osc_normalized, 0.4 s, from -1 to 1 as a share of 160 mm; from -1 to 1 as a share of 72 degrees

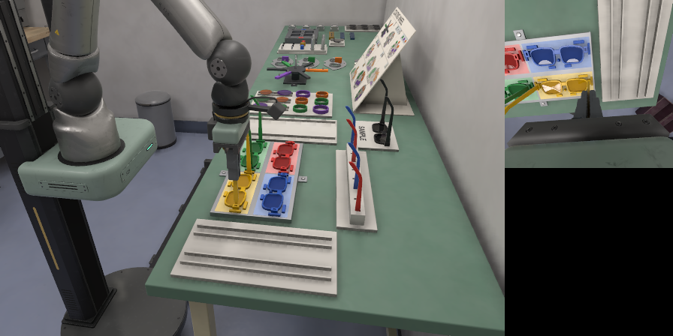R 453 -146 106, -1 0 -100, -1 -100 0, 3. Camera 622 -803 522, -17 84 -51, 98 18 -3

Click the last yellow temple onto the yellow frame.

[-0.005, -0.001, -0.033, 0.000, 0.000, 0.000, 0.99]
